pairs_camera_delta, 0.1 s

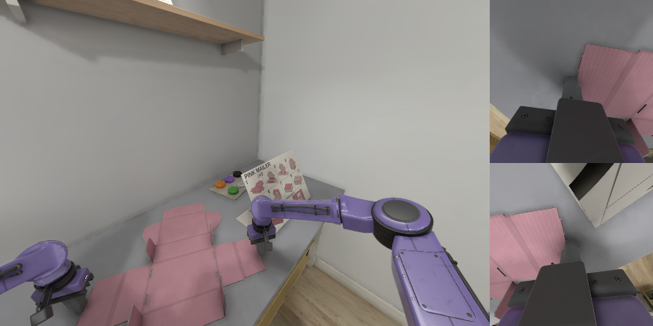R 60 339 636, 0 90 43, 95 -13 28, 0. L -477 415 474, 0 91 43, 95 -13 29, 0. Base. Camera 1389, 0 -91 -43

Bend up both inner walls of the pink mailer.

R: position x=-4 y=-17 z=-10 rotation rx=+0.5 ry=+0.6 rz=-1.4 | L: position x=+4 y=-19 z=-6 rotation rx=-0.5 ry=-0.6 rz=+1.4 | base forward=+0 left=+0 turn_left=+0.0
